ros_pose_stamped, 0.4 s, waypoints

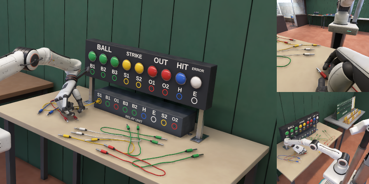R 664 15 21, 3 -52 -85, -100 -8 1, 16, tips 24 40 154, 24 93 157, 9 62 105, -14 57 94, -30 56 85. Base. Camera -639 -1308 755, 77 56 -30, 60 -80 7
pose: {position: {x: 0.6636, y: 0.0147, z: 0.0205}, orientation: {x: 0.708, y: -0.652, z: 0.197, w: 0.187}}
gripper: {position: 0.0163}
thumb: {thumb_x: 0.0236, thumb_y: 0.0399, thumb_z: 0.1542}
index: {index_x: 0.0243, index_y: 0.0931, index_z: 0.1567}
middle: {middle_x: 0.0089, middle_y: 0.0620, middle_z: 0.1053}
ring: {ring_x: -0.0138, ring_y: 0.0573, ring_z: 0.0938}
little: {little_x: -0.0304, little_y: 0.0555, little_z: 0.0847}
base: {forward: 0.0000, left: 0.0000, turn_left: 0.000}

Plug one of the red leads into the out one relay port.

pose: {position: {x: 0.6618, y: 0.0146, z: 0.0050}, orientation: {x: 0.709, y: -0.652, z: 0.197, w: 0.186}}
gripper: {position: 0.0166}
thumb: {thumb_x: 0.0241, thumb_y: 0.0398, thumb_z: 0.1549}
index: {index_x: 0.0243, index_y: 0.0926, index_z: 0.1567}
middle: {middle_x: 0.0088, middle_y: 0.0624, middle_z: 0.1053}
ring: {ring_x: -0.0138, ring_y: 0.0573, ring_z: 0.0939}
little: {little_x: -0.0301, little_y: 0.0556, little_z: 0.0847}
